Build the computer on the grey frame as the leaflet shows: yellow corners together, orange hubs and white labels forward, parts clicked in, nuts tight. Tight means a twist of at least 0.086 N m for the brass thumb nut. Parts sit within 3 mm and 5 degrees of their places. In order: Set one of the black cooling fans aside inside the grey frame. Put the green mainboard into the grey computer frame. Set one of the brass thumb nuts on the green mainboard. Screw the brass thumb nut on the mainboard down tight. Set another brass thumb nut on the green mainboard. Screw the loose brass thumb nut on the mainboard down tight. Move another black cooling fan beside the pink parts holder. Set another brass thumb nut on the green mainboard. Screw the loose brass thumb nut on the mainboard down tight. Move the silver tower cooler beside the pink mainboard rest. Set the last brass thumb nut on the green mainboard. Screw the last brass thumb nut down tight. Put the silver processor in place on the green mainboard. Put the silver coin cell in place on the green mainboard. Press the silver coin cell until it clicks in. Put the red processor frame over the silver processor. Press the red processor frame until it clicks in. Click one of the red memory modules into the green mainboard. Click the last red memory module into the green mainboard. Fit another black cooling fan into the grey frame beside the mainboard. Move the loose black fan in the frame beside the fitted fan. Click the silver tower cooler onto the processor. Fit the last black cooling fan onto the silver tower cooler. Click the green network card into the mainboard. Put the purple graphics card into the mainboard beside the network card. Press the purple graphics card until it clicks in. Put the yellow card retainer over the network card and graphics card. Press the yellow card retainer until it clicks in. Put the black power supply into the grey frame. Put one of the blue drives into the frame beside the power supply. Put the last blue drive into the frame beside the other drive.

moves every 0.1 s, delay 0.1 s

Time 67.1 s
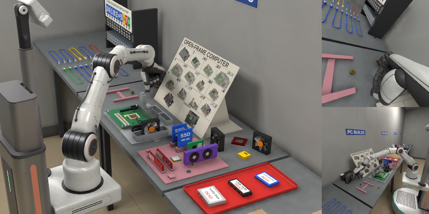C525 R479766874506600499524500597000t524557654i527574656m509562602r486557591l470555581e437684746

R471490505492501477500i498516501m500500503l500500502
R471499505491501476500t500492500l500500502
R470502505491500475500t500498499
R470502505491500475500
R475500504493500479500
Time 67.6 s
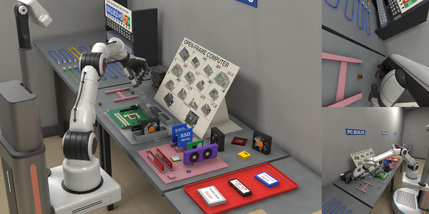C525 R466761876545588485526503597012t524542655i525591657m509562605r486557594l470555585e422685751

R482501503495500485500
R491500501497500492500
hold
hold
hold
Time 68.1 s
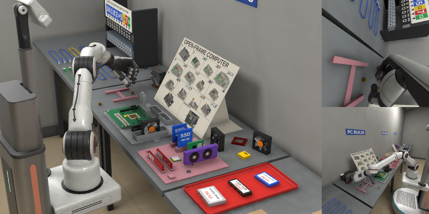C525 R459760878563575479527504596012t524543654i525591657m509562605r486557594l470555585e415691756

hold
hold
R499506498
R499513498500500499500
R500518498t500501500
R500518499
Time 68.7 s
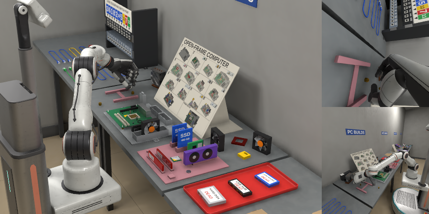C525 R459764878564574479527504596012t524543654i525591657m509562605r486557594l470555585e414692756

R500514499
R499510499
hold
hold
hold
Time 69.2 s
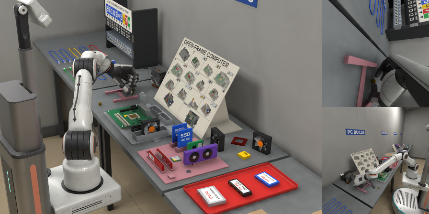C525 R459771878564574479527504596012t524543654i525591657m509562605r486557594l470555585e414694758

R500500498
hold
R500501499
R500501499
R500502499
R500501499
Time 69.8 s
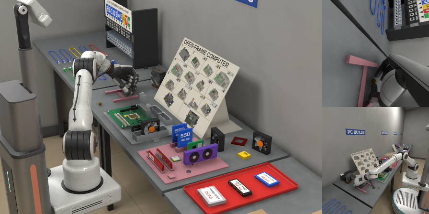C525 R459772878564574479527504596012t524543654i525591657m509562605r486557594l470555585e414694758

R500501499
R500502499
R500499499i500499500
hold
Ri500499501
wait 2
R500499498
Rt500504500i500495500
hold
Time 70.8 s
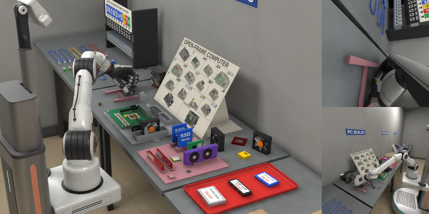C525 R459772878564574479527504596011t524544654i525590657m509562605r486557594l470555585e414694758

Rt500504500
Rt500503500i501495500
hold
Rt500502500i501496500
Rt500503500i500496500
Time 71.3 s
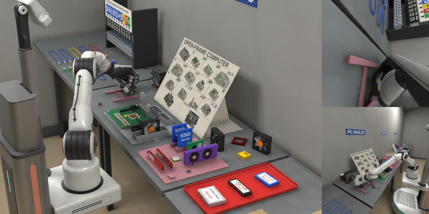C525 R459772878564574479527504596002t524549655i526584657m509562605r486557594l470555585e414694758

Rt500503500i500495500
R499500499t500500499i500499499
Rt501503498i501497497m500500497r500501497l501501498
Rt501505497i501494496m500499495r500500496l501501496
R500500499i501495498r500500496
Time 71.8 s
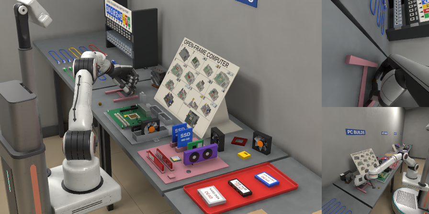C525 R459772878564574479527504596001t524549655i526582656m509562604r486557593l470556584e414694758

Rt501503499i501497499m500500495r500500496l501501496
Ri500498499m500500495r500500496l501501497
Ri500497499m500500496r500500496l500501497
R500501498t501504499i500496499m500500496r499501496l500500497
Rt501505498m500500496r499501496l500501497
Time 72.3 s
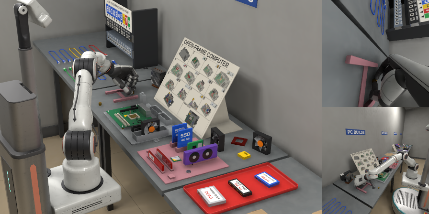C525 R459772878564574479527504596000t524550654i526581656m509561596r486557586l470557578e414694758

R500500499t501506498i501495498m500501496r500501496l500501497
Rt501506497i501494497m500501497r500501497l500501497
Rm500502498r500502498l500501497
Rt501507497m500502498r499502498
hold
hold
